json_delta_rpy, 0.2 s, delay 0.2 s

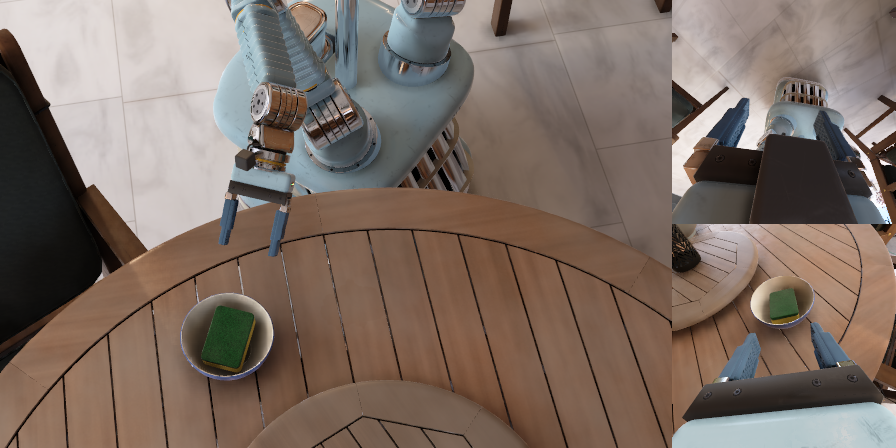R 219 -649 129, 27 -78 -56, -94 -33 0, 72. L 425 202 129, 0 0 -100, 0 -100 0, 94. Camera 844 -1316 1686, -29 43 -86, 82 57 0

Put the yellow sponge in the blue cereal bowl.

{"done": true}
